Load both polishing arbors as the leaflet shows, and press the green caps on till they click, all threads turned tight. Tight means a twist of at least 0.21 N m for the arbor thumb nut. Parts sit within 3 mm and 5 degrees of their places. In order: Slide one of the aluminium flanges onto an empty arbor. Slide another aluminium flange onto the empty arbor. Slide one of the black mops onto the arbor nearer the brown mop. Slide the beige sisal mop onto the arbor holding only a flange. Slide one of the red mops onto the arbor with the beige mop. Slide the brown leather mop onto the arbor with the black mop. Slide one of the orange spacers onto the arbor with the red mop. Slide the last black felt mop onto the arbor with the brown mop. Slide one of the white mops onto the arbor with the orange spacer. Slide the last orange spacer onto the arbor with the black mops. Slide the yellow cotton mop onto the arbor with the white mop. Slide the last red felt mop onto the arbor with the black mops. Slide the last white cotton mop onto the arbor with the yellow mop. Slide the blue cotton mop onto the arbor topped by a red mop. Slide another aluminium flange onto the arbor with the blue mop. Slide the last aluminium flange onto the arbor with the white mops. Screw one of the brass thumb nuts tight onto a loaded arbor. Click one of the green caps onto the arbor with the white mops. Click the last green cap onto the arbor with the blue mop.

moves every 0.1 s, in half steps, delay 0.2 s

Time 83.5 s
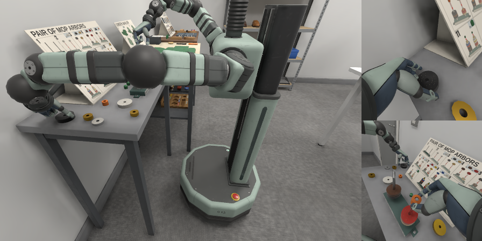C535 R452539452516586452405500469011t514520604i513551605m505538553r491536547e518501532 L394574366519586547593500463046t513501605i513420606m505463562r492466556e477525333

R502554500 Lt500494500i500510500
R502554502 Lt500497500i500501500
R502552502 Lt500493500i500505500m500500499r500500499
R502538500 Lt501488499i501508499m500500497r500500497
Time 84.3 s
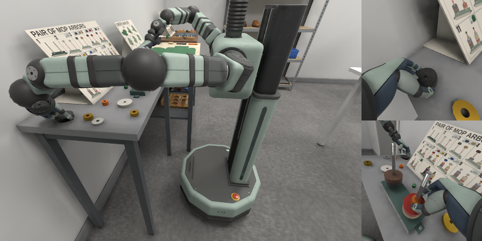C535 R452558452516586452405500469011t513520604i513551605m505538553r491536547e515509535 L393576367519586547593500463032t513490604i513428605m505463560r492466553e477526333

Li500510500m500500497r500500498
hold
Lm500500498r500500498
Lt501490499m500500498
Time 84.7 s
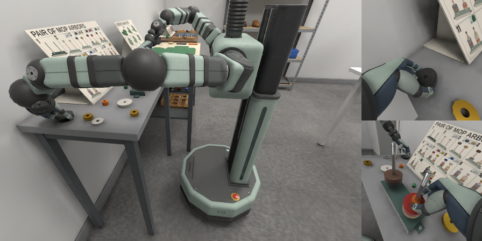C535 R452558452516586452405500469011t513520604i513551605m505538553r491536547e515509535 L393576367519586547593500463031t513490604i513429605m505463556r492466551e477526333

hold
Rt500508498i501493498 Lm500499498r500499498
R502500500t500503499i500498499 L506488503
Rt500499500i500501500 L509476507
R502500502 L520460516
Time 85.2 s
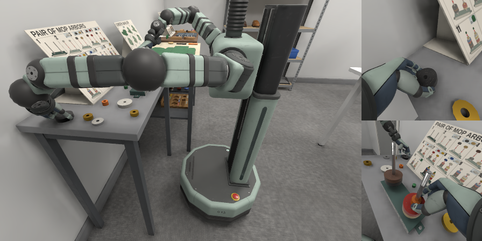C535 R452558452516586452405500469012t513520604i513551605m505538553r491536547e515509535 L394575367519586547593500463031t513489604i512429605m505463554r492466548e477526333

R500498504t500499500i500501500 L531450526r500499499
R499496508t500499500i500501500 L545438539
R498492514t500497500i500503500 L554434546
R493484527500502500500t500494500i500508500m500499502r500499502 L561434551
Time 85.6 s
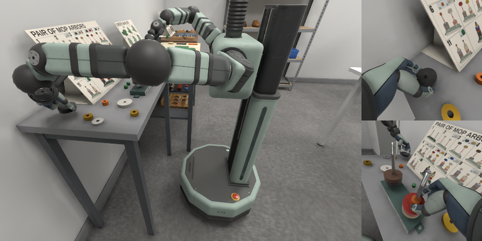C535 R452558452516586452405500469014t513518604i513553605m505538553r491536547e515509535 L398567371518586547593500463031t513489604i512429605m505462553r492465547e481522330

R487478544500506500500t500492500i500512500m500498504r500499504 L561438555
R477474563500514500500t500490500i500514500m500498506r500499504e520508516 L563440557e522484485
R471472580500518500500t500489500i500513500m500499506r500499505e522510517 L563442557
R464476585500522502500t500489500i500512500m500500505r500499504 L563444557
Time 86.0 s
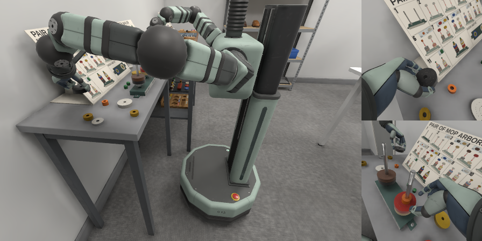C535 R449555459514586452404500472024t513512604i513562605m506536555r491535550e517509537 L411554382518586547593500463031t513489604i512429605m505462553r492464547e488516324

R460484585500526502500t500488500i500512500m500501504r500499504 L564446559
R458496586500528500500t500488500i500512500 L566448559
R454506584500528500500t500489499i500511499 L566448559
R451516580502530500500t500494499 L566450561
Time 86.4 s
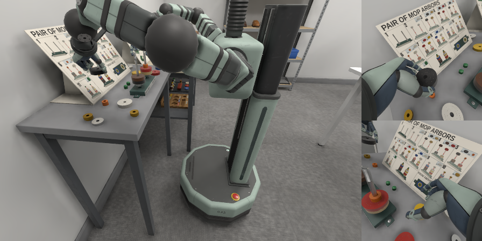C535 R440551477505586450401500489045t513499605i513577606m505536562r492534555e522511540 L424542394518587547593500463031t513489604i512429605m505462553r492464547e493512322

R449522577502530500500 L566454563
R448530573500528500500t500501500 L568458564t499491499r500499500
R448538569500526502500 L568464566
R447544565500524502500 L560478561
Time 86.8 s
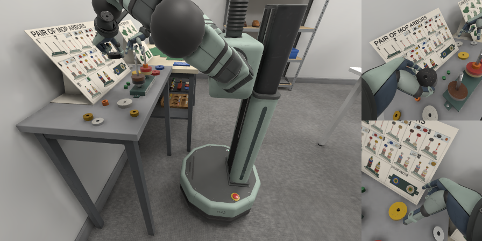C535 R429555494495587450401500510058t512491604i513586605m505537562r491534555e522512541 L438532407518587546593500463031t513489604i512429605m505462553r492464547e495506324

R448550557500522500500 L549494553e490488519
R455552542500516500500 L530504535
R463550527 L514508516502500500500
R477536511500504502500 L507504505t501491499
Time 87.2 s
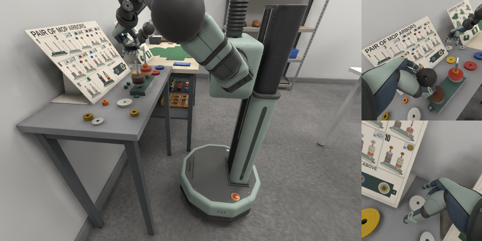C535 R418565508487587452404501527056t513492604i513586605m505537562r491534555e517516540 L450529419518587546593500463031t511489604i512429605m505462553r492463547e495501328

R492520499
hold
hold
R502498498
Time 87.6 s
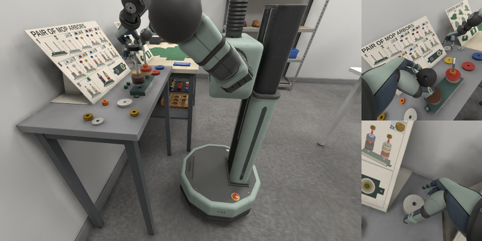C535 R413572510485587452404500529056t513492604i513586605m505537562r491534555e513519539 L451530421519587547593500463031t512489604i512429605m505462553r492463547e494501329

hold
hold
Lt502491499
hold
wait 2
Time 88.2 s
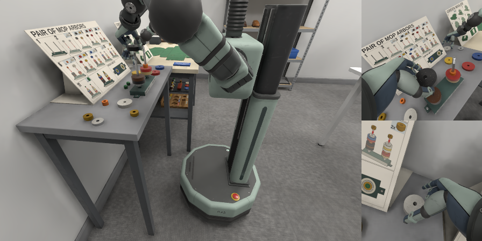C535 R413572510485587452404500529056t513492604i513586605m505537562r491534555e513519539 L451530420519587547593500463031t512489604i512429605m505462553r492463547e494501329

hold
L502500498
L502500496
hold
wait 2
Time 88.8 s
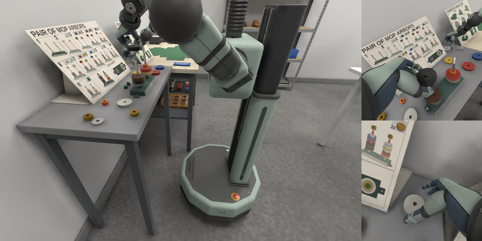C535 R413572510485587452404500529056t513492604i513586605m505537562r491534555e513519539 L450530420519587547593500463031t513489604i512429605m505462553r492463547e495501329

L502506498
L502512496
L502516496
L502514498
L504510500
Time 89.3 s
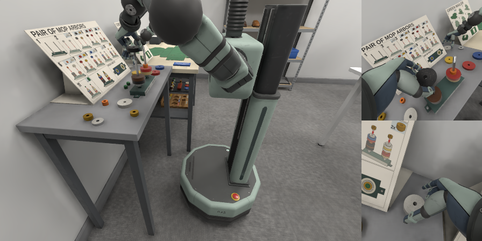C535 R413572510485586452404500529056t513492604i513586605m505537562r491534555e513519539 L450532420518587547593500463031t513489604i512429605m505462553r492463547e494502328

hold
R502500500
L502500500
hold
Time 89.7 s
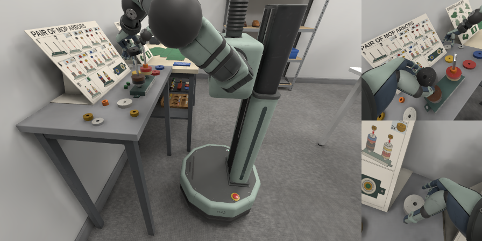C535 R413572510485587452404500529056t513492604i513586605m505537562r491534555e513519539 L451534420518586547593500463030t513489604i512429605m505462553r492463547e494503327

hold
hold
R502514500t500506501i500494501 L502514498t499491500
R504528498t500509501i500491501 L502530498
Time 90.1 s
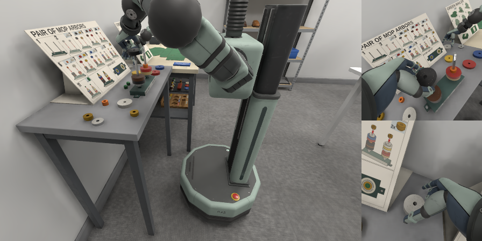C535 R413572510485587452404500529056t513492604i513586605m505537562r491534555e513519539 L451534420519587547593500463031t513489604i512429605m505462553r492463547e494502328

R504530498t500512500i500488500 L500544498
R502520500t500511500i500489500e494518503 L500550498
R502510500t500510500i500489500 L502554498
Rt500505500i500495500 L502556498
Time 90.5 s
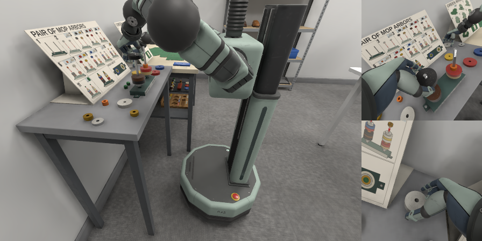C535 R413577510485587452404500529044t513500605i513577606m505537562r492534555e513521539 L450540420519587546593500463031t513489605i512429606m505462553r492463547e493505327

Rt500501500i499500500 L502554498
Rt500504500i500496500 L502552498
Rt501509500i501491500m500500497r500500497 L502538498
Rt500510499i501489499 L502520498
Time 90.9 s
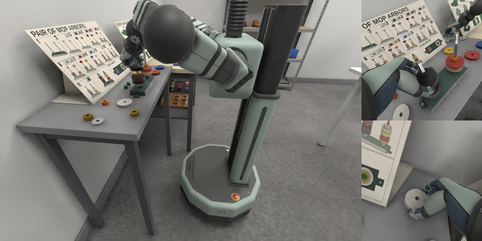C535 R413578510485586452404500529034t513507605i513571605m505537562r491534555e512523540 L450551420519586547593500463031t513489605i512429606m505462553r492463547e491509325

Rt500511499 L502508498
Rm500500497r500500498
Ri501490499r500500498
Rm500500497r500500498
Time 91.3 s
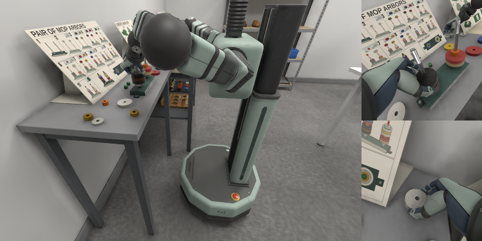C535 R413578510485586452404500529032t513508604i513569605m505537560r492534553e512523540 L450557420519586547593500463031t513489605i512429606m505462553r492463547e490512325

hold
Rm500500497r500500498
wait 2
R504488500t501510499m500501498r500501498 Lt500495500i501505500
R508474499 L502500498t501500500i500501500
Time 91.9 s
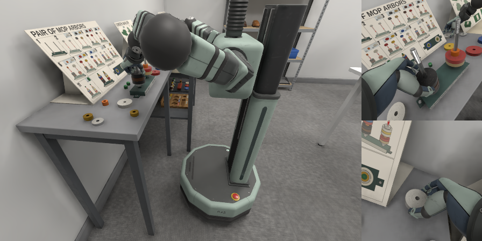C535 R413578510485586452404500529030t512509604i513568605m506537555r492534549e512523540 L450557420519586547593500463031t513489605i512429606m505462553r492463547e490512325

R515454494502496500500 Lt500501500i500499500
R520438485502494500500 L502498496
R529426472500490500500r500501499 L499496492t500501500i500499500
R534416462500488500500 L494494487i500499500
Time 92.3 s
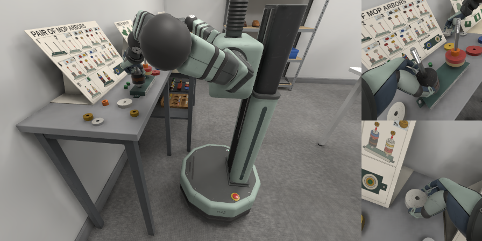C535 R415572509486587452404500527030t512510604i513568605m506538553r492535548e514520540 L450557420519586547593500463033t513491605i513428606m505462553r492463547e490512325

R539414453500486500500 L483494474500502502500t500505500i500495500
R540418449500484500500 L469496459500504502500t500510500i500492500m500501504r500501504
R542424445500482498500 L453504447500508500500t500511500i500491500m500500505
R543428440500482498500 L443512442500512498500i500495500m500500505r500501504e500530484
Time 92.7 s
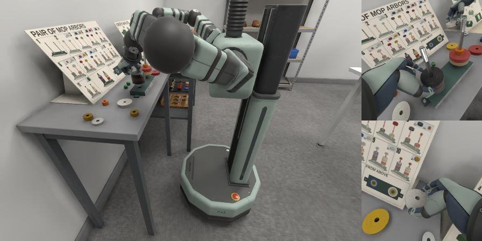C535 R422555501490587451402499519030t513510604i513568605m506538553r491536547e518513540 L447556416518587547593500462037t513493605i513425606m505462553r492463547e491513323

R545432436502482500500 L436520441500514500500i500499500m500500505r500501504
R546436434500482500500 L434524441498514500500m500501504r500501504
R548442430500482500500 L437526443498514500500m500501504r500501504
R550448428500482500500e500478484 L439530447500512500500
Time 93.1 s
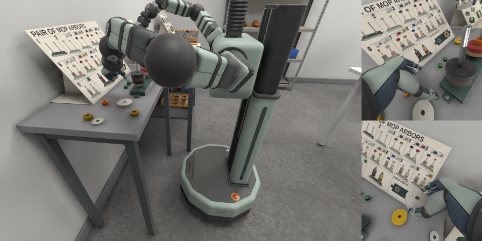C535 R431540488497587451400500506030t513510604i513568605m506538553r491536547e522506537 L435559404523586545589500454050t513503605i513418606m505463559r492465552e492518320

R551456423500484500500e498480484 L446534454500508502500
R553466419500484498500e498480484 L457536465
R552480417500486498500 L475528479500502500500
R550492417500488500500 L491518491
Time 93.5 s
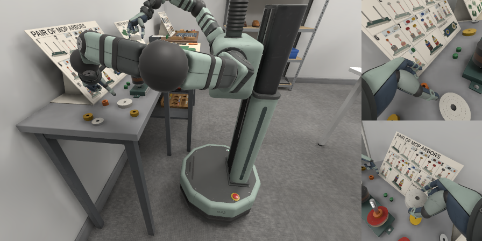C535 R442529472503587451400500494030t513510604i513568605m506538553r491536547e523501535 L422566393526587543585500448049t513503605i513419606m505464562r492466555e489521322

R543508426500490500500 L500510498
R533520442
R520522463
R510514483
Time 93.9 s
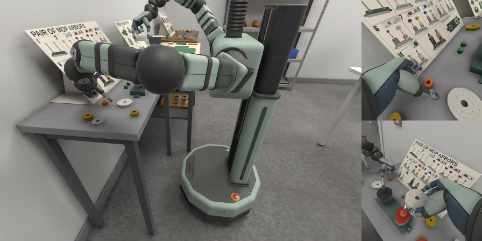C535 R451529456508587451401500485030t513510604i513568605m506538553r491536547e522497531 L420570391527586543585500447049t513503605i513419606m505464563r492466555e487522322

R503506494
hold
hold
hold
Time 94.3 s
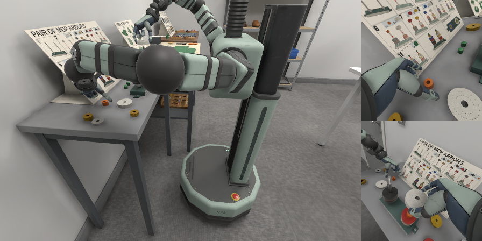C535 R453532452508587451401501485030t513510604i513568605m506538553r491536547e521497530 L419570391527586543585500447049t513503605i513419606m505464563r492466555e487523322

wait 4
Rt502509499
L502498502
hold
hold
L502498502
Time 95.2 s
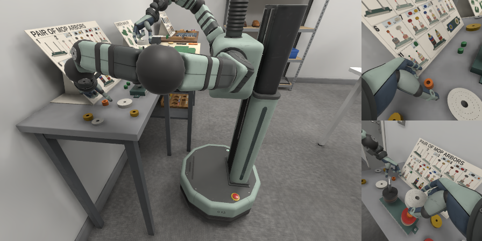C535 R453532452508587451401501485030t514510604i513568605m506538553r491536547e521497530 L419570391526586543585500447049t513503605i513419606m505464563r492466555e487523322

hold
R502500502
R500506504
R500512504t499509499
R500516502
R502514502
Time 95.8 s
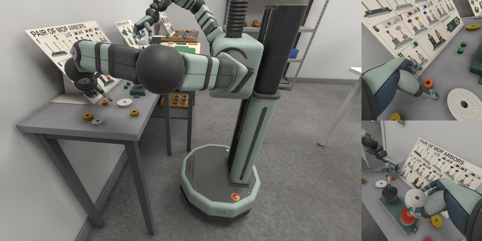C535 R453533452508587451401501485030t514510604i513568605m506538553r491536547e521497530 L419569392526586543585500447049t513503605i513419606m505464563r492466555e487522322

R502508500
hold
R502500500
hold
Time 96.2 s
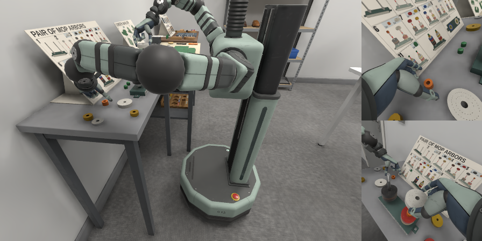C535 R453535452508587451401501485030t513510604i513568605m506538553r491536547e520498531 L419570392526586543585500447049t513503605i513419606m505464563r492466555e487522322

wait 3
R502514502 Lt499498500i500502500
R502532502 L502500500t499494500i500506500
R502552502 L502502502t500491500i500509500
R502566500 L502504502t500490500i500510500
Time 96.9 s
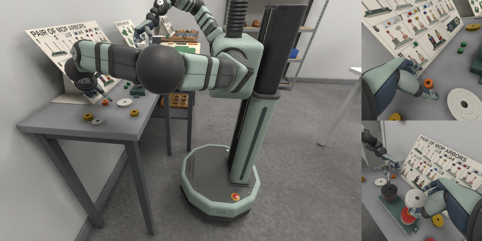C535 R453538452508587451401501485030t513510604i513568605m506538553r491536547e520499531 L420569392526586543585500447048t513502605i513420606m505464563r492466555e487522322

R502566500e481532512 Lt500491500i500510500
R502556500 L502504500t500491500i500510500
R502538500 L502512500t500492500i500510500
R502520500 L502520500t500492500i500511500
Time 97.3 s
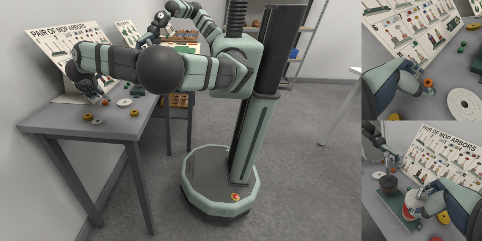C535 R453551452508587451401501485031t513510604i513568605m506538553r491536547e517504534 L419570392526586543585500447031t513491605i513432606m505464563r492466555e487523322

R502508500 L504522500t500492500i500511500
Rt501509500i500491499 L502518500t500491499i500507499
L502508500t500490499i500506499
R502498502 Lt500496499i501507499m500500499
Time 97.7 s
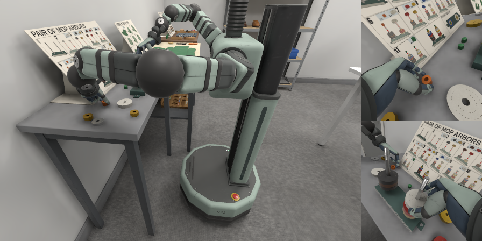C535 R453555452508587451401501485031t513510604i513568605m506538553r491536547e516506534 L420575392527586543585500447015t513482605i513444606m505464562r492466555e487524322

Lt501494498i502511497m500500498r500500498
L502500502t501493498i502513497m500500497
Lt501490498m500500497r500500497
Lt501489498m500500497
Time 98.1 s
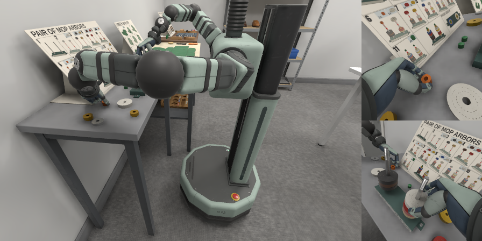C535 R453555452508587451401501485031t513510605i512568605m506538553r491536547e516506535 L420575392526586543585500447010t513479604i513448605m506464561r492466554e487525322

Lm500500497r500500498
Lr500500498
hold
Lm500500497r500500498
Rt500507500i500493500 L502498500
R502500500t500502500i500498500 L502488502r500500498
Rt500499500i500501500 L504474503m500499498r500499498
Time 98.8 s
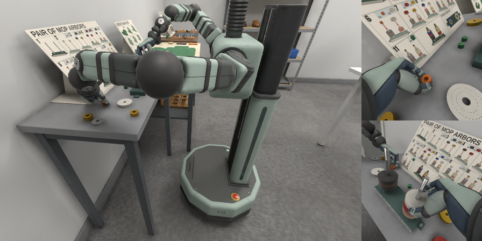C535 R453555452508587451401501485031t513510605i512568605m506538553r491536547e516506534 L420575392526586543585500447010t513479605i513449606m506463557r492466551e487525322

R502500502 L511454509
Rt500499500i500501500 L518438516
R501498508i500501500 L527422525
R496496517t500497500i500503500 L534412534m500500499r500499499
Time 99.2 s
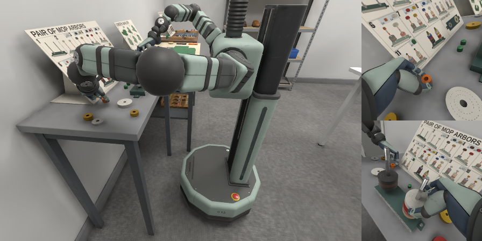C535 R453555452508587451401501485033t513508605i512569605m506538553r491536547e516506535 L420570392526586543585500447010t513479605i513449606m506463554r492465548e487523322

R488498532500498502500t500494500i500507500m500499503r500499502 L541406541e507466509
R479502545500496502500t499489499i500510500m500500505r500498505 L548406547
R470512554500492500500t499489500i500511500m500500505r500498507 L553412552
R463520557498490500500t500490499i501510499m500500505 L555416554
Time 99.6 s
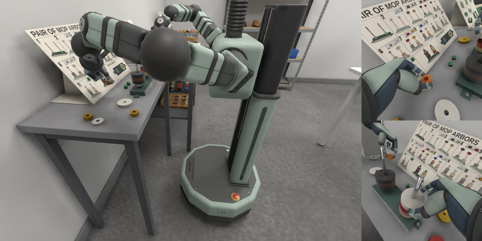C535 R451555456508587451401500485038t513505605i512573605m506538553r492536547e517508536 L427553399526587543585500447011t513479605i513449606m506462553r492464547e490515323

R459528557498488500500m500499504r500500504 L559424557
R459530557500486502500m500499504 L562432561
R460532555500486502500t500499500i500501500 L557454558
R460536553500488500500r500500501 L548472549
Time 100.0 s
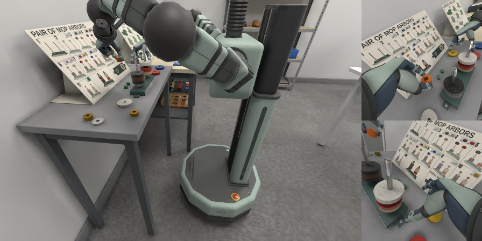C535 R444559467511586451403500478056t513493604i513585605m506537560r492534554e518513539 L439535410526587542585500447011t513479605i513449606m506462552r492464547e492507326

R463540545500492500500 L532492532
R468542538 L518502516
R483534522 L509504505
R493520509
